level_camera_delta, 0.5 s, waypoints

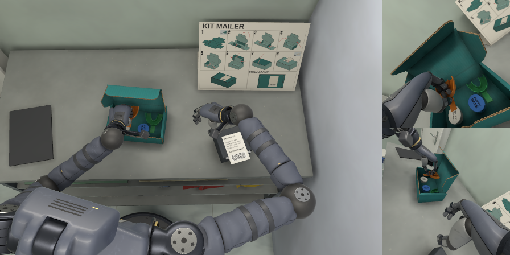R 61 1175 466, -12 98 -12, -71 0 71, 45, tips 15 17 125, 24 77 125, 7 77 125, -10 40 66, -21 39 59. L -227 1216 510, 0 98 20, -2 20 -98, 3, tips 15 -41 124, 23 -59 125, 6 -59 125, -10 -43 56, -22 -42 51. Base. Camera 1314, 1 93 36, 100 -1 0

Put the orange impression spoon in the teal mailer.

R499499499500499500499t500500500i500500500m500500501l500500500 L508574510477502500497t501491497i499504499m500505498r500502501l501501501 B500500501
